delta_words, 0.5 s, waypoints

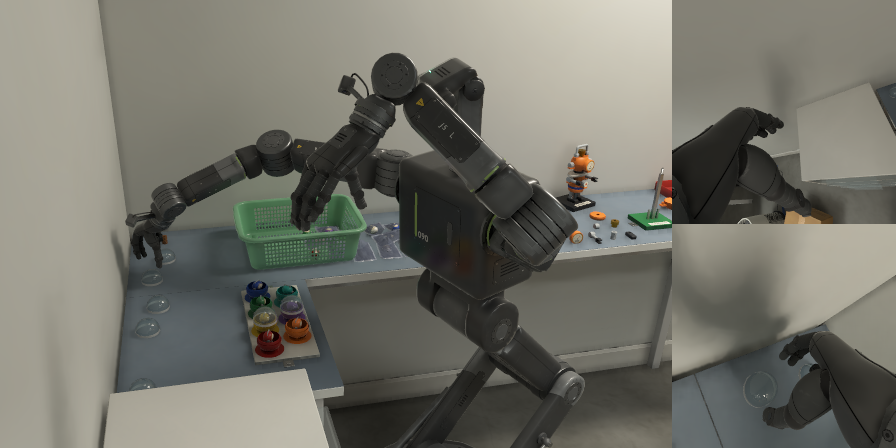R -504 883 1672, 1 100 0, -73 1 68, 68, tips 15 5 124, 24 88 125, 6 88 125, -10 40 66, -22 39 59. L -7 436 990, 0 100 0, 84 0 54, 96, tips 15 12 123, 21 -106 124, 4 -106 125, -13 -107 122, -28 -104 102. Base. Camera 952, 0 42 91, 100 0 0

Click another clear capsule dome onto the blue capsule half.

R left 2 down 15 tipleft 1t500500500i500499500m500499500r500500500l500500500 L right 1 tipaway 0 B500500500
